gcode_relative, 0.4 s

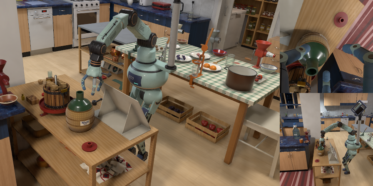R 645 196 306, 15 1 -99, 99 -1 15, 76, tips 0 -46 147, 40 23 147, -40 23 146. Base. Camera 1511 1370 1021, -66 -61 -44, -70 71 8

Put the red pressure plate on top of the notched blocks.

M100 (base) 1.0 60.1 0.0
